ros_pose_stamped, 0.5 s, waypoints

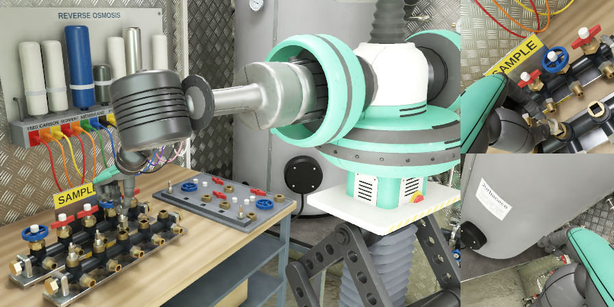R 264 -355 486, -1 0 -100, 88 -48 -1, 96, tips 15 -12 123, 21 106 124, 4 106 125, -13 107 122, -28 104 102. L 388 423 142, -1 0 -100, -95 -32 1, 0, tips 17 -37 124, 18 -55 125, 7 -45 63, -10 -43 56, -22 -42 51. Base. Camera -505 753 597, 77 -56 -32, -58 -81 1
right_pose: {position: {x: 0.2643, y: -0.3548, z: 0.4860}, orientation: {x: -0.859, y: -0.512, z: 0.004, w: 0.004}}
right_gripper: {position: 0.0960}
right_thumb: {thumb_x: 0.0150, thumb_y: -0.0120, thumb_z: 0.1231}
right_index: {index_x: 0.0211, index_y: 0.1057, index_z: 0.1242}
right_middle: {middle_x: 0.0040, middle_y: 0.1063, middle_z: 0.1253}
right_ring: {ring_x: -0.0125, ring_y: 0.1067, ring_z: 0.1216}
right_little: {little_x: -0.0282, little_y: 0.1044, little_z: 0.1022}
left_pose: {position: {x: 0.3880, y: 0.4227, z: 0.1424}, orientation: {x: 0.811, y: -0.584, z: -0.003, w: 0.001}}
left_gripper: {position: 0.0000}
left_thumb: {thumb_x: 0.0167, thumb_y: -0.0375, thumb_z: 0.1241}
left_index: {index_x: 0.0176, index_y: -0.0550, index_z: 0.1255}
left_middle: {middle_x: 0.0067, middle_y: -0.0447, middle_z: 0.0626}
left_ring: {ring_x: -0.0098, ring_y: -0.0431, ring_z: 0.0559}
left_little: {little_x: -0.0219, little_y: -0.0420, little_z: 0.0509}
base: {forward: 0.0000, left: 0.0000, turn_left: 0.000}

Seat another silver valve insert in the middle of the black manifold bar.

right_pose: {position: {x: 0.2644, y: -0.3548, z: 0.4860}, orientation: {x: -0.859, y: -0.512, z: 0.004, w: 0.004}}
left_pose: {position: {x: 0.3861, y: 0.4250, z: 0.1314}, orientation: {x: 0.831, y: -0.555, z: -0.009, w: -0.029}}
left_thumb: {thumb_x: 0.0193, thumb_y: -0.0516, thumb_z: 0.1190}
left_index: {index_x: 0.0191, index_y: -0.0405, index_z: 0.1194}
left_middle: {middle_x: 0.0067, middle_y: -0.0447, middle_z: 0.0625}
left_ring: {ring_x: -0.0099, ring_y: -0.0434, ring_z: 0.0558}
left_little: {little_x: -0.0215, little_y: -0.0421, little_z: 0.0508}
base: {forward: 0.0001, left: 0.0000, turn_left: 0.000}
